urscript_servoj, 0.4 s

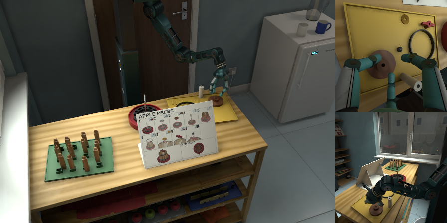R joints 52 34 85 -18 -77 155, 327 -489 92, -41 -33 -85, -74 67 9, 54, tips 0 -35 153, 30 18 152, -31 18 153. Torso joints 631. Base. Camera -449 -1948 1344, 23 72 -65, 95 -31 -1
servoj([0.8995, 0.5883, 1.4748, -0.3151, -1.3414, 2.7108])
rq_move(163)
set_thumb([0.000, -0.035, 0.153])
set_index([0.030, 0.018, 0.152])
set_middle([-0.031, 0.018, 0.153])
set_torso([0.631])
set_base([0.000, 0.000, 0.0000])

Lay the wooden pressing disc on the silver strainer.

servoj([0.9046, 0.5508, 1.4333, -0.3024, -1.2664, 2.7274])
set_index([0.031, 0.017, 0.152])
set_middle([-0.031, 0.017, 0.152])
set_base([0.000, 0.000, -0.0004])
